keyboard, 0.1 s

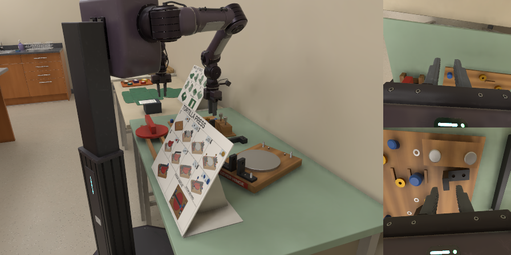R 97 462 1376, 0 100 0, 43 0 -90, 32. L -186 426 1624, 0 100 0, 94 0 34, 25. Base. Camera 1396, -1 37 93, 100 2 0

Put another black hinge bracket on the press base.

R> a2 f7 w1
